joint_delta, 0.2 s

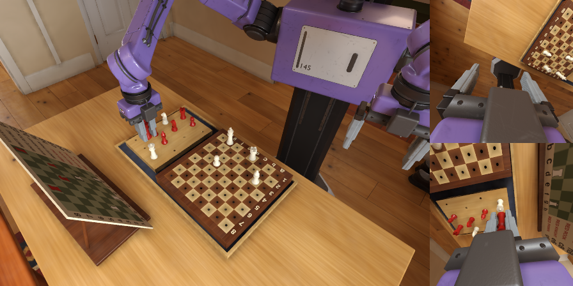R joints 138 41 25 86 -28 -82 -34, 553 -357 134, 0 0 -100, 97 -26 0, 19. L joints 165 11 22 100 8 -84 49, 468 161 271, 0 0 -100, 0 -100 0, 94. Torso joints 676. Camera 911 60 640, -60 -34 -72, -50 87 0

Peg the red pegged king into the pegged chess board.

R435422534473514548527481 L500500500501500500500500
